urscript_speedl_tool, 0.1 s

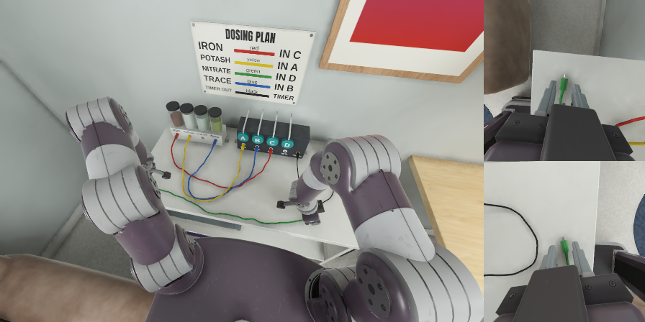R 269 720 262, 43 90 1, 1 0 -100, 32. L -408 722 411, -35 93 10, 29 1 96, 32. Base. Camera 759, 0 81 59, 100 0 0

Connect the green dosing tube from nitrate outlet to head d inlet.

speedl(in_tool([-0.029, -0.005, 0.056, 0.03, 0.00, -0.04]), a=5) # right
rq_move(168) # right
speedl(in_tool([-0.019, -0.001, 0.055, 0.00, 0.00, 0.00]), a=5) # left
rq_move(167) # left
set_base([0.000, 0.000, 0.00])
